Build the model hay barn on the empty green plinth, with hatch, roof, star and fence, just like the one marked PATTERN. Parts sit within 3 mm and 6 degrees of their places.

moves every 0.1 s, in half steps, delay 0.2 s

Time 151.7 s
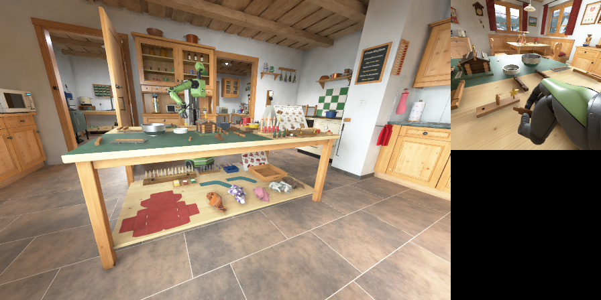C515 R389531689544586475462492408003t518533606i519558608m507544567r490542560e333453761

R516520470
R513538475501500503500
R512554483503500503500
R517566492505500504500
R522566499505498502500
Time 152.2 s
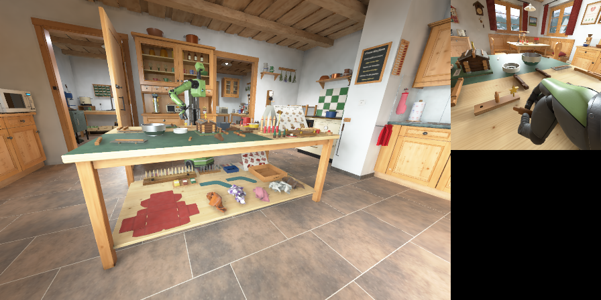C515 R389537688543586475463492408003t518533606i519558608m507544567r490542560e334459764

R522550499505498502500
R517532497
R510516492
R505506489502500501500
R503500488
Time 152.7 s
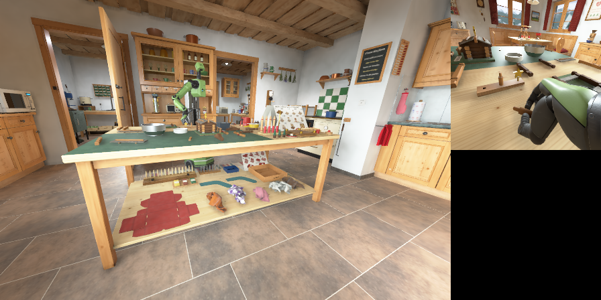C515 R393550691542588479464495407003t518533606i519558608m507544567r490542560e342475772

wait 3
R502498486
R500494485
R500494485500500500500
hold
hold
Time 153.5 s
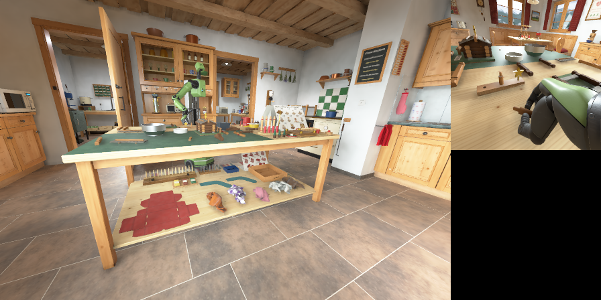C515 R393549691542588479464495407003t518533606i519558608m507544567r490542560e341475772

hold
hold
hold
hold
hold
R505500485
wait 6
R504506491503498499500
R502514495
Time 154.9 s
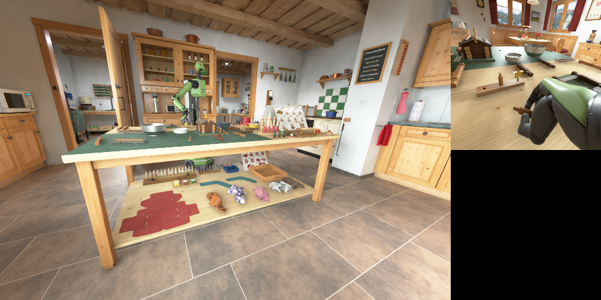C515 R393549691542588478464495407003t518533606i519558608m507544567r490542560e341475771

R502518496503498499500
R503516493503496499500
R502514490
R501512487
R504510486501498498500
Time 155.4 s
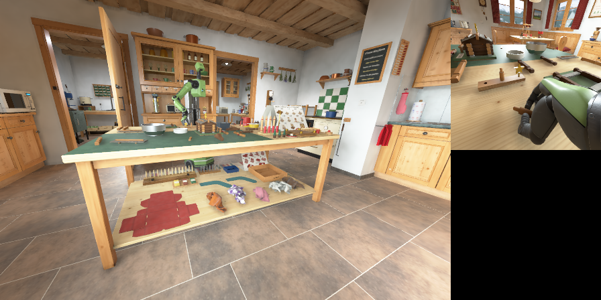C515 R393553693544588481466496406003t518533606i519558608m507544567r490542560e342477773

R504508486
hold
R504502486
hold
hold
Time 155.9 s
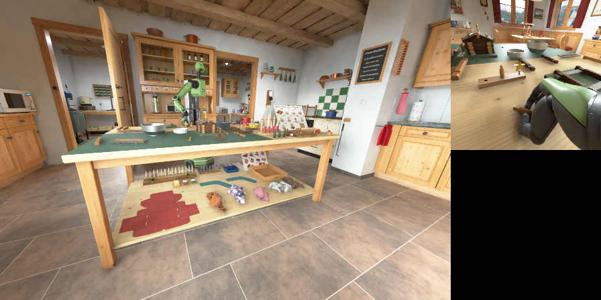C515 R393554693545588481467497406003t518533606i519558608m507544567r490542560e342477773

Ri500498499m500500501
Rt500501500i500499500
Rt500499500i500501500m500500499
Rt500497501i500502500m500500499
Rt500496500i500503499
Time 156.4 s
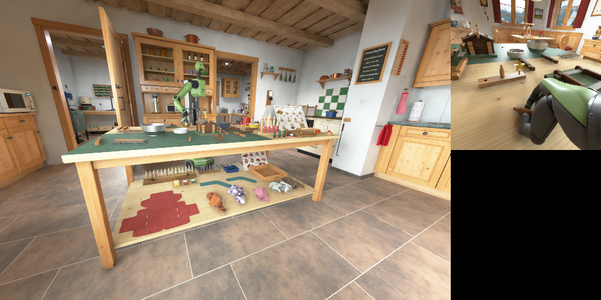C515 R393554693545588481467497406003t518533606i519559609m507544568r490542560e342477774

Rt500495501i500504499
Rt499494500i499509500m500500504r500499503
Rt499496500m500500505r500499504
Rm500500506r500499504
Rr500500503
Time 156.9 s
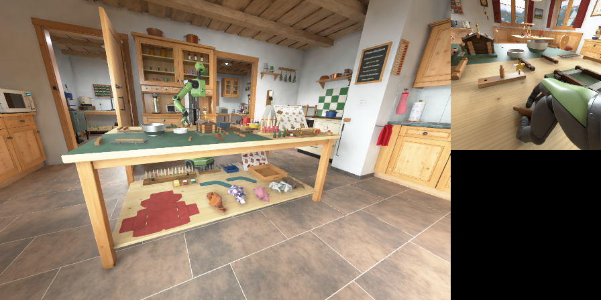C515 R393555693545588481467497406015t517526606i518567608m507544570r490541563e342477774

R503500484i499500499r500500502
R503494484
R503486484m499500501
R502480486
R502474486499500502500
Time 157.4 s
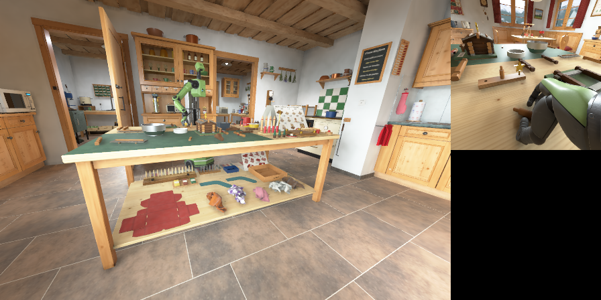C515 R393553693545587481467496406016t517525606i517569607m507544574r490540566e342476773

R503464484
R504458482500500500500
R506462483
R509472484500500500500
R511486485
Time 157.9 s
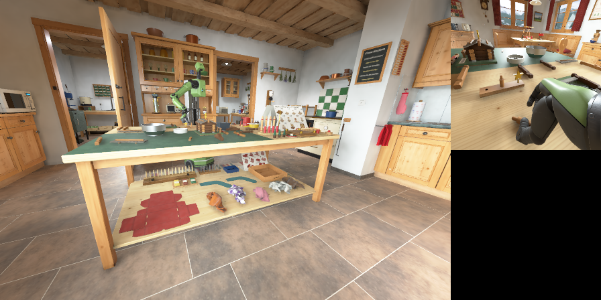C515 R392545693544587480467495406016t517525606i517569607m506544574r490540566e337470770

hold
hold
R509500480
R507500479t500498500i500502500
R502498470498502504500
R496494461496504509500
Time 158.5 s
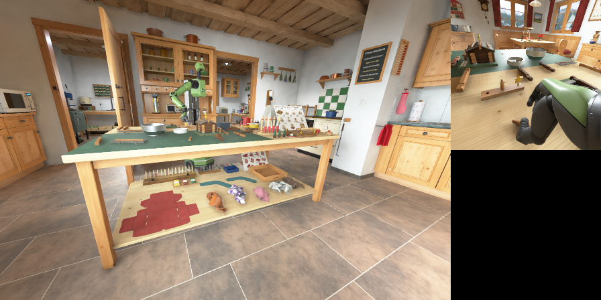C515 R392542693544587479467495406017t517525606i517569607m506544574r490540566e335466768

R485494451495506515500
R470496449495508522500
R457498445494512528500
R448498446495514531500
R444498449498516534500
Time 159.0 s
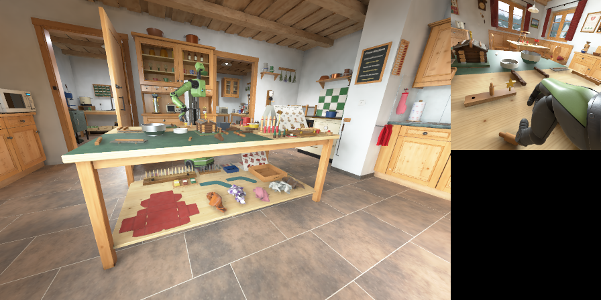C515 R384541685529592473463485408019t517523606i517571607m506544574r490540566e338467767

R442498454500518535500
R441498460501518536500
R440500467504518535500
R442502474507518534500
R444502479508520532500
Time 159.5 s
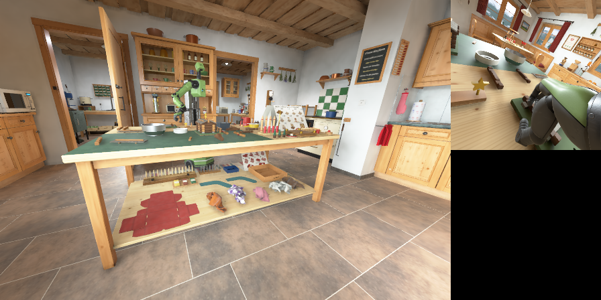C515 R367540675496596472456473414019t517523606i517571607m506544574r490540566e345470763

R447502485510520531500
R452504489513518530500
R456504496517518530500
R459504499518520528500
R462504503522520525500
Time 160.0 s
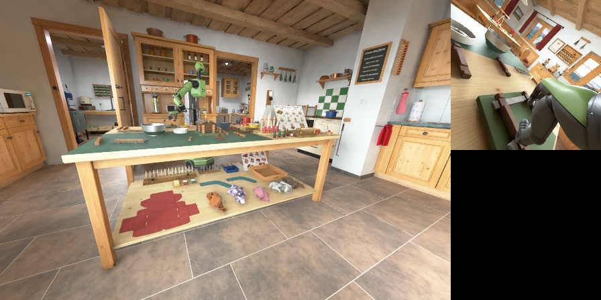C515 R351537673470594484450470419019t517523606i517571607m506544574r490540566e349470761

R466504507522520523500
R471504511523520521500
R474504515526520520500
R477502516528520517500
R482500516530520516500
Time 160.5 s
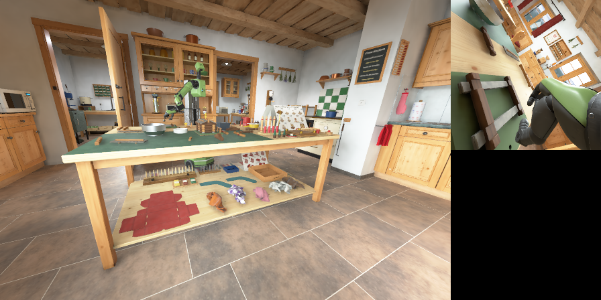C515 R338533679451586510441475423019t517523606i517571607m506544574r490540566e355470757

R487500518531518514500
R490500522530518511500
R494498524531518509500
R498496523532520508500
R505494524533518504500
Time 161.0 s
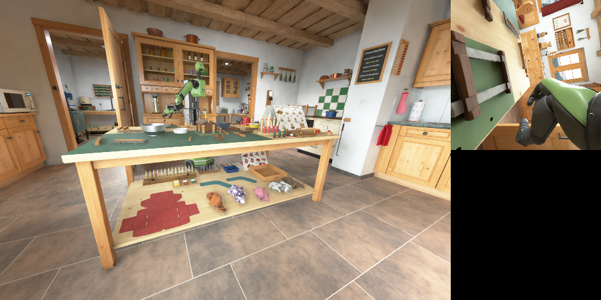C515 R331528692446572543430489430019t517523606i517571607m506544574r490540566e362469754

R506494525533518504500
R508494521530516502500
R509496515526514501500
R509500504520510500500
R509504495513506501500
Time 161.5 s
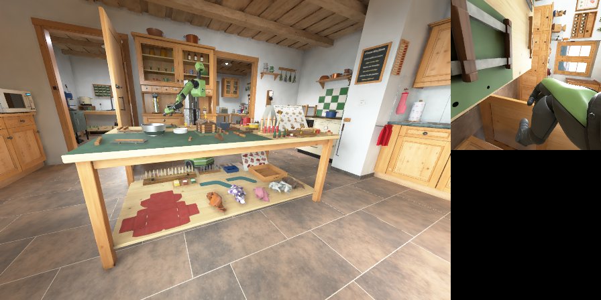C515 R331524702452557566421504439019t517523606i517571607m506544574r490540566e366468751

R508506488506502501500
hold
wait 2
B500500504
B500500516
B500500534
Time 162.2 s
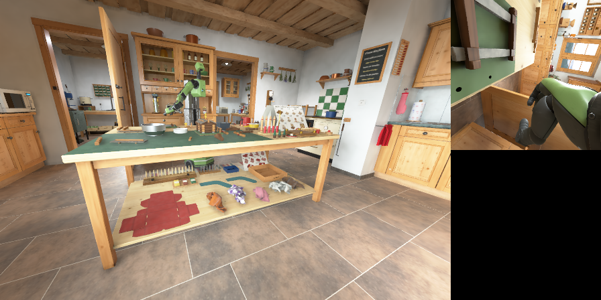C515 R332522705455552572419509442019t517523606i517571607m506544574r490540566e367467750

R509510480 B500500550
R512510479 B500500562
B500500568
R510510483 B500500569
B500500564
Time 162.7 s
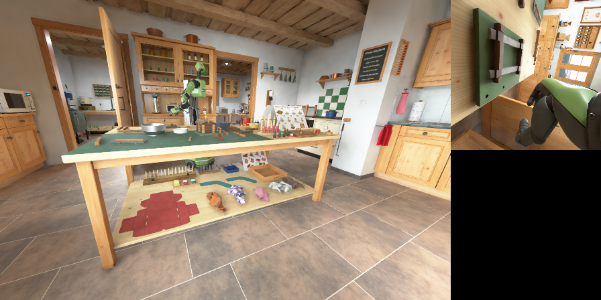C515 R358522697444552564429509430019t517523606i517571607m506544574r490540566e389467747

B500500554
B500500539
R508512482 B500500522
hold
R508512482
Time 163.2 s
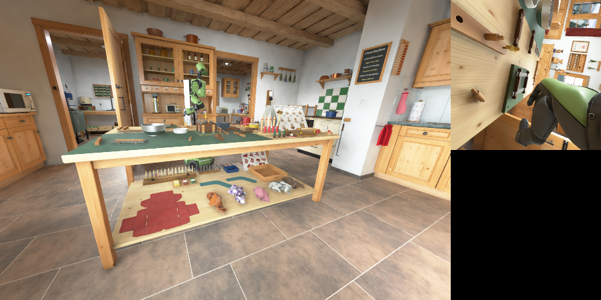C515 R390522694433552553443509418019t517523606i517571607m506544574r490540566e407467748

R510510483
hold
hold
hold
R512508483
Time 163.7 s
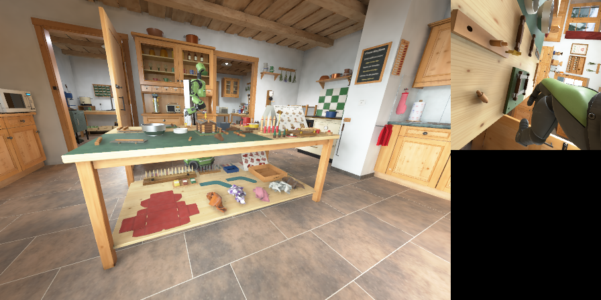C515 R391522694432552552444509418019t517523606i517571607m506544574r490540566e409467748

R512504483e503488497
R512502483e503484497
hold
hold
hold
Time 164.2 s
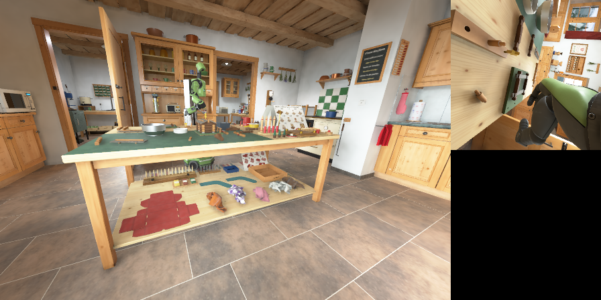C515 R391521694432552552444509418019t517523606i517571607m506544574r490540566e409466748

hold
R514514478498498499500
R516522474495494498500
R516538474490488498500
R514554478486484498500
R515568481483480494500
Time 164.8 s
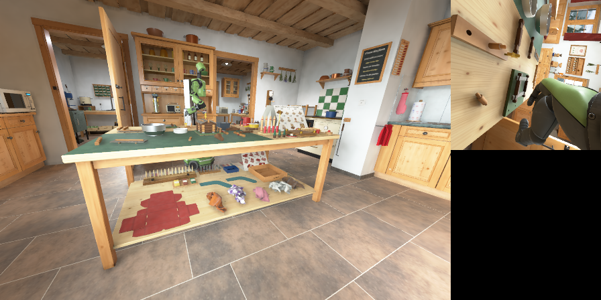C515 R392523692432555548447508416019t517523606i517571607m506544574r490540566e408466748

R515576485482478492500
R517574490484480491500
R518566495488484492500
R519552493492490494500
R517542492495492496500
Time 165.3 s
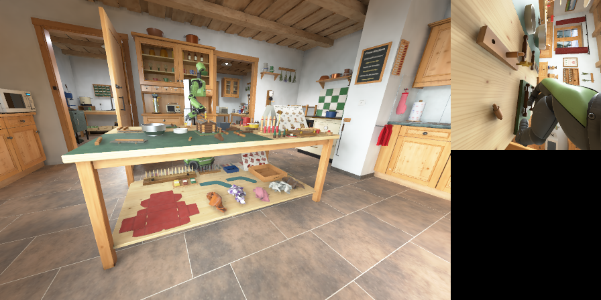C515 R392538692428565526463497407019t517523606i517571607m506544574r490540566e399474754

R517532490
hold
hold
hold
hold
hold
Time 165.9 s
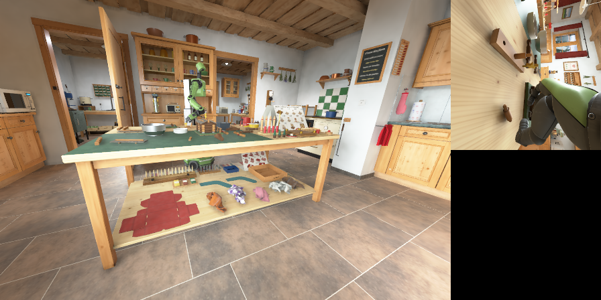C515 R392542692429567522467496406019t517523606i517571607m506544574r490540566e397475755

hold
R511526490498502499500
R508538493499504497500t500503500i500496500
R505552494500504496500t500502500i500498500
R505558494499504493500t500503500i500497500
R509554491500502491500t500501500
R512546488501500494500t500503499i501496499m500500498r500500498
R512538488500500496500t500499500i500499500m501500500r500500501
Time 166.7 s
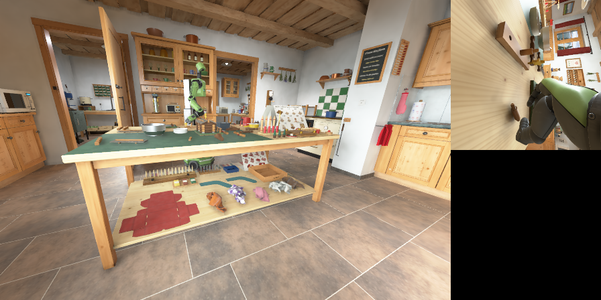C515 R391549693434571524464498407015t517526606i517568608m506544574r490540566e400477757

R513532491500500496500t500502499i500497499m500500499r500500499
R514526489t500500501i500501501m500500501r500500501
hold
Rt500499501
Rt500503500i500497500
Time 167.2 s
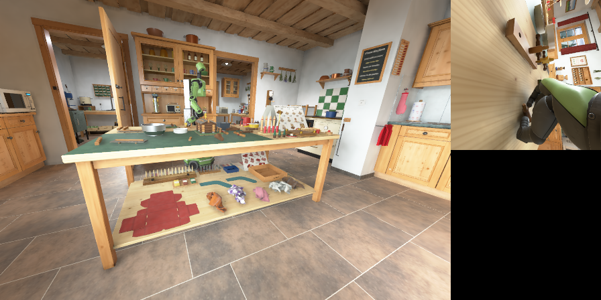C515 R391554693437573524464500407012t517528606i518565607m506543573r490540565e402478757

Rt500505500i500496500
hold
Rt501503500i501495500
hold
Rt501501500i501495500
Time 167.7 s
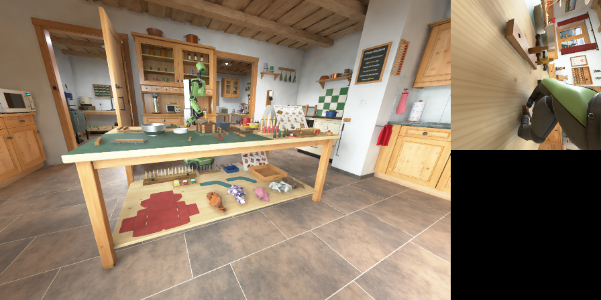C515 R391553693437574524464499407006t517532606i518563607m506543574r490540566e402478757

Rt500502500i500495500
hold
Rt500499499i500499499
Rt501502498i501497498m500500498r500500499
Rt501504497i501495497m500500497r500500497
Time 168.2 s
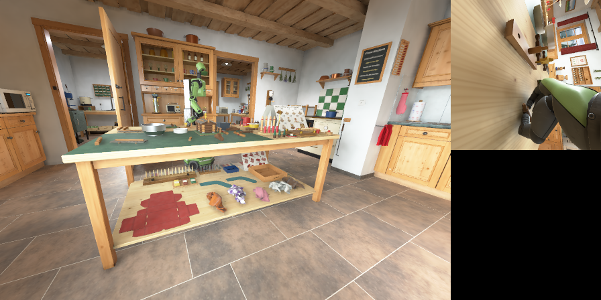C515 R391553693437574524464499407003t517533607i518559608m506543574r490540566e402478757

Rt501505498m500500497
Rt501505498i501494498m500500497r500500497
Rm500500497r500500497
Rm500500497
Rt500505498m500500497r500501497
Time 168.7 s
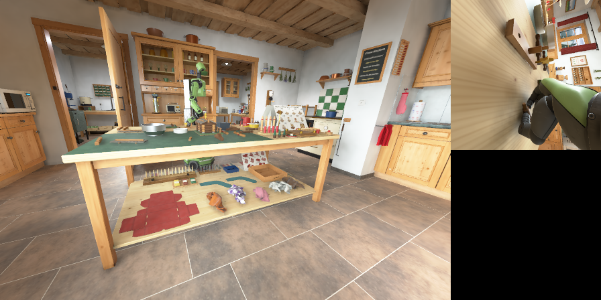C515 R391553693437574524464499407003t518534605i518559607m506543570r490541563e402478757

hold
R511518490m500500497r500501497
R514508484
R516500479499500502500
R515492481498500504500t501504499i501495498m500501498r500501498
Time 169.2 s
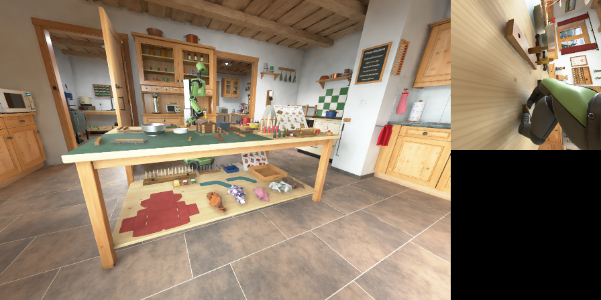C515 R391553693437574524464499407002t518534606i518559607m506544566r490542558e402478757

R515490487499500506500t500502499i500497498r500501499
R514482489498500510500t500501500i500497499m500501500r500500501
R515474487497500512500m500500502
R515466487498500514500m500500503r500499502
R516464489498502514500t500502499r500500502
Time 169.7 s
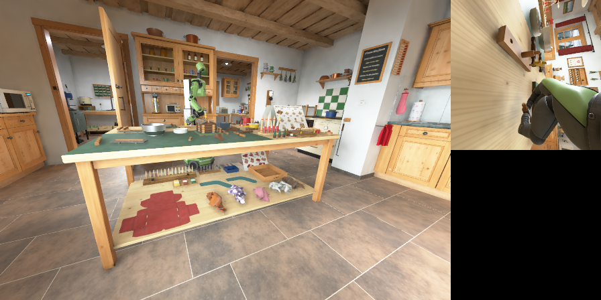C515 R392547692434571523464497407003t518534606i518559608m506545563r490543556e400476756

R516474489497502512500
R517488490499500508500
R517502490
hold
hold
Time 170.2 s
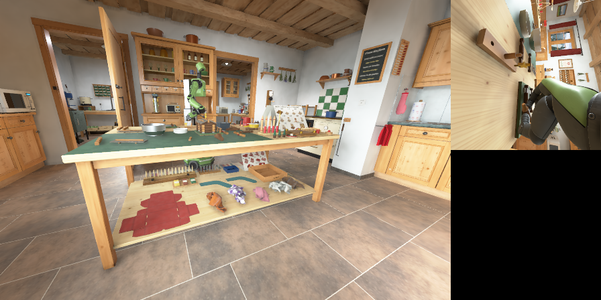C515 R392536692428566522464492407003t518533606i518559608m506544566r490542559e396474754

hold
B500500497
B500500489
B500500476
R513518486 B500500463
B500500451
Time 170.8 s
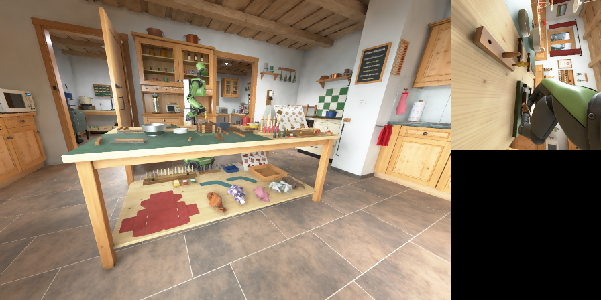C515 R389535692428565523463491408003t518533606i518559608m506544566r490542559e392473754

B500500441
R513516486 B500500433
B500500427
B500500423
R513518486 B500500420
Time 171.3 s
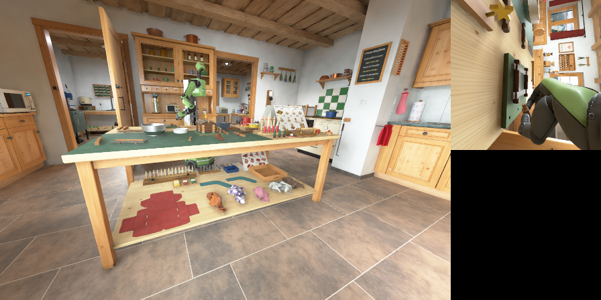C515 R359535696433565536447491416003t518533606i518559608m506544566r490542559e374473756

B500500420
B500500423
B500500427
B500500434
B500500443
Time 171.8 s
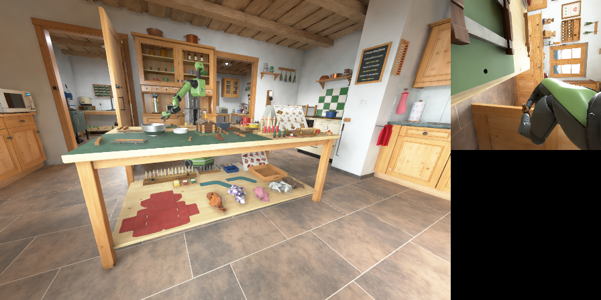C515 R308536715447565555424491436003t518533606i518559608m506544566r490542559e339473769

B501500455
B500500464
R509514480 B500500476
hold
R507514479
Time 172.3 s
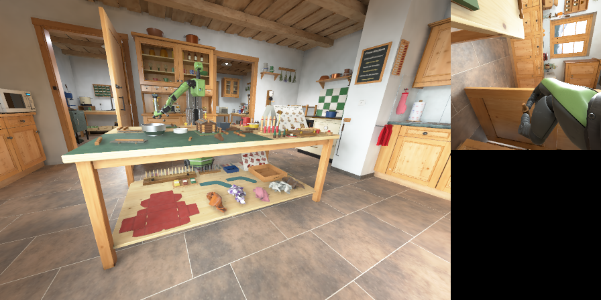C515 R284536732458565563413491451003t518533606i518559608m506544566r490542559e325473779

R507516479
hold
hold
R503514469496498500500
R500512456492496499500
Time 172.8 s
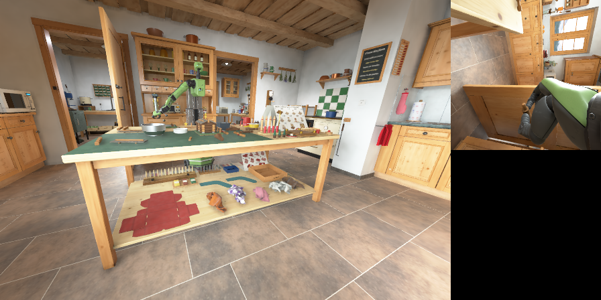C515 R283535733458565563413491451003t518533606i518559608m506544566r490542559e325473779

R495512447485492500500
R492514444479490502500
R491512437473488501500
R494512431468486499500
R500514428466484498500
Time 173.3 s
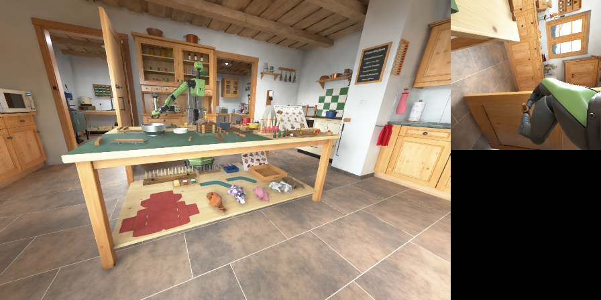C515 R281535727456571554416487448003t518533606i518559608m506544566r490542559e324472778

R506516428468484494500
R510516428468484492500
R516518430467484490500
R523520434468484488500
R529518436469484486500
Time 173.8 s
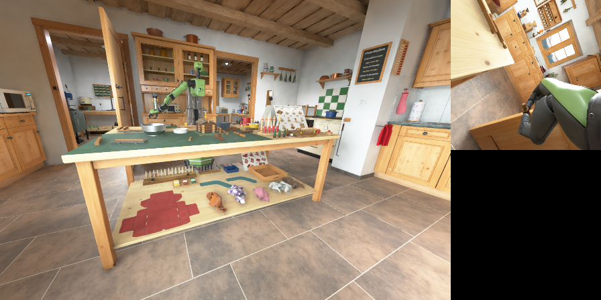C515 R279534712454585525422475443003t518533606i518559608m506544566r490542559e320469779

R534518439470486484500
R538518440469486482500
R540516446471486481500
R542514451471484481500
R545512454472484479500
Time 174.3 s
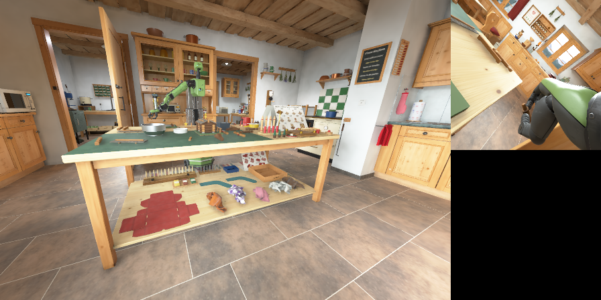C515 R287535696467594492426468440003t518533606i518559608m506544566r490542559e317467780

R547510458474486475500
R549508463476486476500
R550504467478486475500
R550498472479484473500
R549494474480484471500
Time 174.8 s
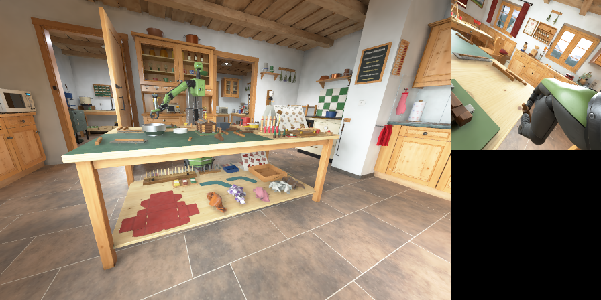C515 R299533686489594467428470437003t518533606i518559608m506544566r490542559e315466782

R551492475483484470500
R551490475485484469500
R550494476487484470500
R553498480490482469500
R557504486492480468500
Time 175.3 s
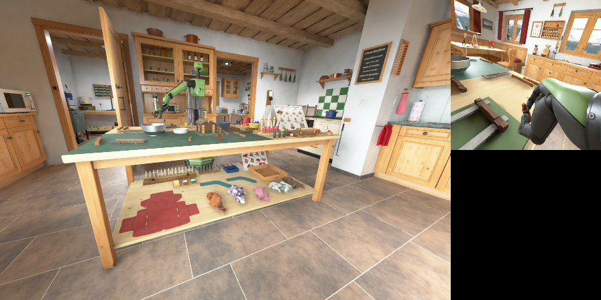C515 R312531681516587454430477432003t518533606i518559608m506544566r490542559e313465783

R555510494494480469500
R556520503499480469500
R552528510501480470500
R541542507501486474500
R529552500501494483500
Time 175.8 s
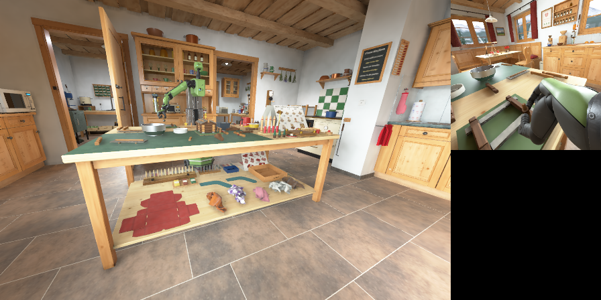C515 R328532683547575453438491422003t518533606i518559608m506544566r490542559e312466786

R517552490501500492500
R510540483502502496500
R503526479
hold
hold
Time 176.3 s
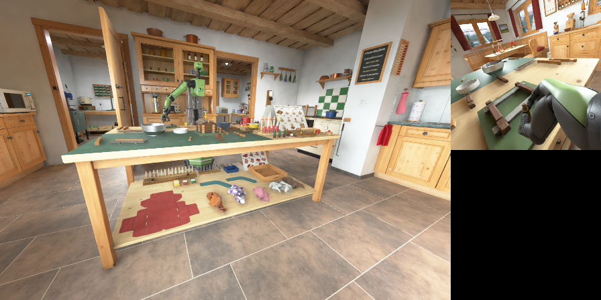C515 R335541689560567456441499419003t518533606i518559608m506544566r490542559e316473789

hold
hold
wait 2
R501514483
R499518487503500499500
R500520485
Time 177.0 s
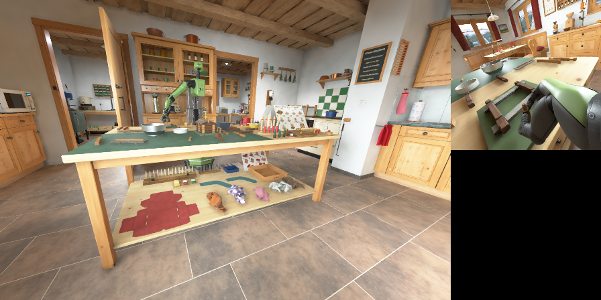C515 R335542689559567456441499419003t518533606i518559608m506544566r490542559e317474789

R499518482502502501500
hold
R501512478
hold
R500508480
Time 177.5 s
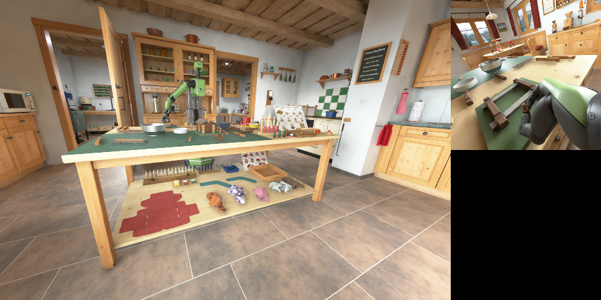C515 R335544690559568456440500420003t518533606i518559608m506544566r490542559e318475790

hold
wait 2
R498510479
R497510481500498500500
R497512481
R498512479
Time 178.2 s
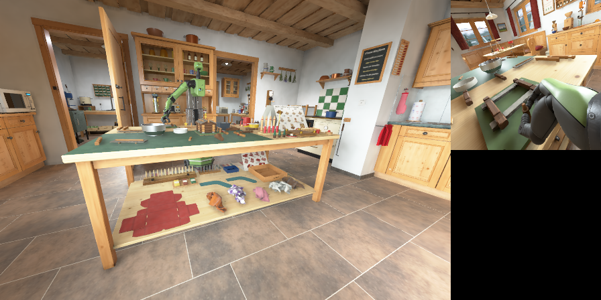C515 R335545690559567456440500420003t518533606i518559608m506544566r490542559e319475790

R500514480
R500514480
Rt499502499i501497498
Rt499503499i501496498r500500499
R498510479m500500499r500500498
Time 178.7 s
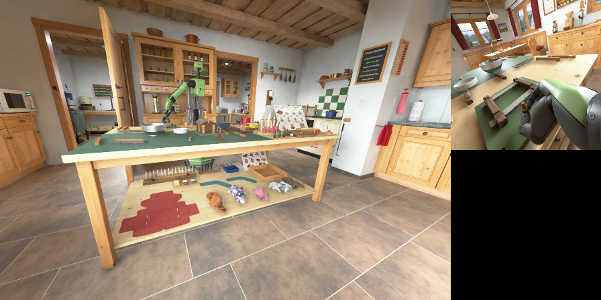C515 R335545690559567456441499419003t518534606i518558608m506544566r490542559e319476790

Rm500500498
Rt500504498i501495497r500501498
R498506479m500500498
R498502479t500505498i501494497
R498500479501496503500t500504498i501495497r500500499
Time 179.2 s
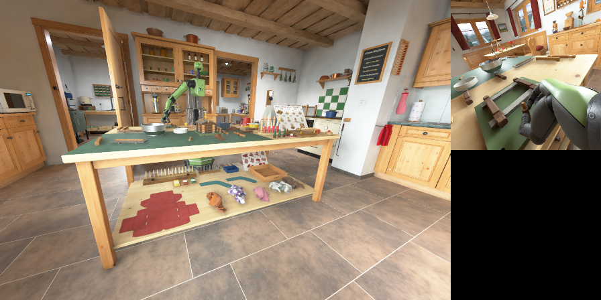C515 R335545690559567456441499420003t517534606i519558607m506545564r490543557e319476790

R496502480499494506500t499502499i500497499
Ri500498499m500500501r500499501
Rm500500502r500499502
R500510480500498500500t500501499m500500503r500499503
hold
